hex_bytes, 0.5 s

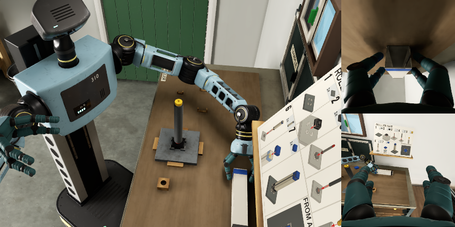R -294 549 445, 97 19 -14, -12 -12 -99, 112, tips 19 -66 131, 19 66 131, -19 66 131, -19 -66 131. L 235 947 619, -9 78 -62, 99 0 -15, 59, tips 18 38 131, 19 -38 131, -19 -38 131, -19 37 131. Base. Camera 993, -1 71 70, 100 1 0

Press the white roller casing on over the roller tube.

80080080080080080000080080080080080080080080080080080080080380182E8008008008D08007BD80180084480080084A8098007BC800800800800
